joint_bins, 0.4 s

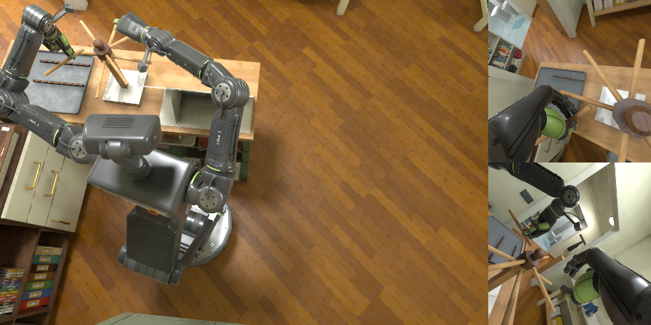R joints 124 -4 -108 76 -40 8 148, 473 284 1212, 37 51 -77, -3 84 55, 24, tips 15 27 125, 24 67 126, 7 66 125, -10 40 66, -21 39 60. L joints 114 84 -84 99 80 -115 71, 366 500 1120, -17 -31 -94, -43 -83 35, 7, tips 14 -34 124, 24 -56 126, 6 -56 125, -10 -43 57, -21 -41 52. Torso joints 414. Base. Camera -129 -365 2169, 29 9 -95, 35 -94 2

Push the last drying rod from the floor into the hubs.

128 128 128 127 132 129 124 64 128 128 128 128 128 128 128 128 128 128 128 128 128 128 128 198 125 53 129 166 131 129 0 128 128 128 128 128 128 128 128 128 128 128 128 128 128 128 127 128 128 128
